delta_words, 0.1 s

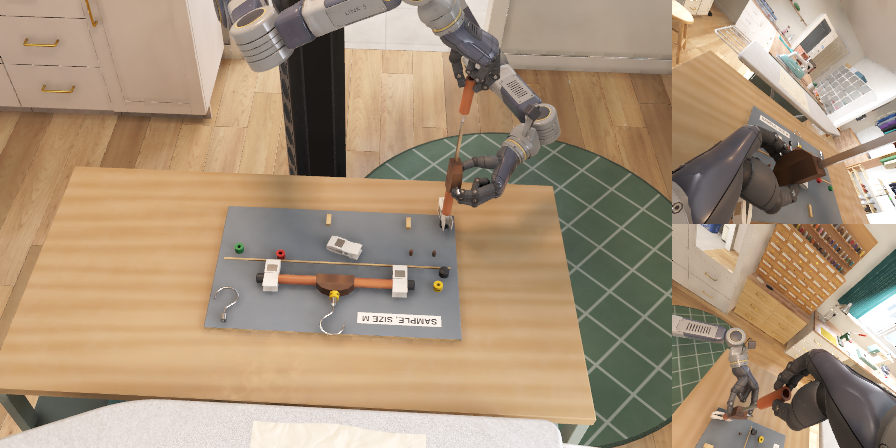R 246 846 1065, 0 100 0, 99 0 -16, 10, tips 15 33 124, 24 57 125, 6 59 125, -10 43 56, -22 42 51. L 251 1103 1057, -98 17 -6, -10 -25 96, 34, tips 15 -22 124, 24 -72 125, 6 -70 125, -10 -43 56, -22 -42 51. Base. Camera 1266, 0 76 65, 100 0 0

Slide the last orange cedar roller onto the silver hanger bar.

R left 1 down 2 near 1 tipright 1 close 10t501514495i498493497m500492496r500500500l501499501 L right 0 close 15t502480495i499511497m500509497r500500500l501501501 B500500500
